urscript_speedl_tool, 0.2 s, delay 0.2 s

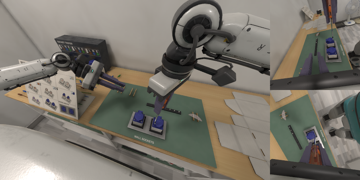R 95 295 180, 0 100 -1, -76 0 -65, 25. L -67 329 322, 83 55 0, -12 19 -97, 20. Base. Camera 544, 0 74 68, 100 0 0

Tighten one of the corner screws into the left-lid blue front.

speedl(in_tool([0.001, 0.002, 0.027, 0.00, 0.00, 0.00]), a=5) # right
rq_move(255) # right
speedl(in_tool([0.000, 0.000, 0.000, 0.00, 0.00, 0.00]), a=5) # left
rq_move(215) # left
set_base([0.000, 0.000, 0.00])
